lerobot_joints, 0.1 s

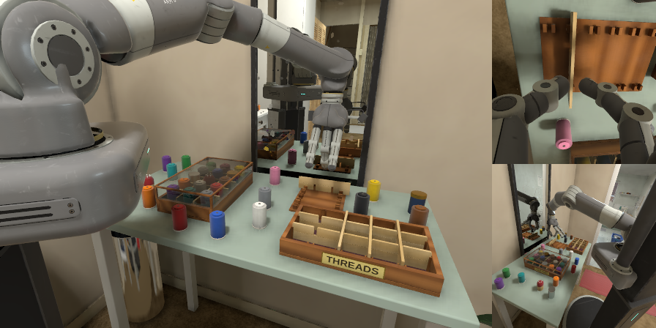R joints -55 71 -53 61 23 88 109, 657 335 107, -6 -9 -99, -60 -79 11, 10, tips 0 -18 175, 30 125 157, 0 16 178, -30 124 158. Torso joints 786. Base. Camera 222 -392 375, 23 92 -32, 97 -24 -1
{"j1.pos": -54.6, "j2.pos": 70.9, "j3.pos": -52.9, "j4.pos": 61.4, "j5.pos": 22.9, "j6.pos": 88.0, "j7.pos": 109.3, "grip.pos": 7, "thumb_x.pos": 0.0, "thumb_y.pos": -17.5, "thumb_z.pos": 175.4, "index_x.pos": 30.3, "index_y.pos": 124.6, "index_z.pos": 157.1, "middle_x.pos": 0.0, "middle_y.pos": 16.1, "middle_z.pos": 178.3, "ring_x.pos": -30.3, "ring_y.pos": 123.6, "ring_z.pos": 157.8, "t1.pos": 786.4, "forward.pos": 0.0, "left.pos": 0.0, "turn_left.pos": 0.0}

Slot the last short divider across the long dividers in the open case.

{"j1.pos": -54.5, "j2.pos": 71.8, "j3.pos": -52.4, "j4.pos": 61.9, "j5.pos": 24.0, "j6.pos": 86.5, "j7.pos": 109.6, "grip.pos": 7, "thumb_x.pos": 0.0, "thumb_y.pos": -17.7, "thumb_z.pos": 175.4, "index_x.pos": 30.3, "index_y.pos": 124.1, "index_z.pos": 157.5, "middle_x.pos": 0.0, "middle_y.pos": 15.9, "middle_z.pos": 178.2, "ring_x.pos": -30.3, "ring_y.pos": 123.8, "ring_z.pos": 157.8, "t1.pos": 786.3, "forward.pos": 0.0, "left.pos": 0.0, "turn_left.pos": 0.0}
